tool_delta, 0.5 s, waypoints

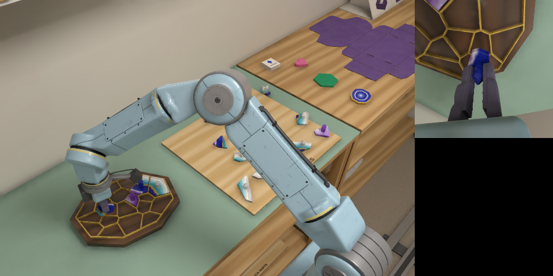R -262 791 599, 0 100 0, 51 0 -86, 12. Base. Camera 884, 0 68 73, 100 0 0

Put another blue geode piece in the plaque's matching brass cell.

R500500536500500500495
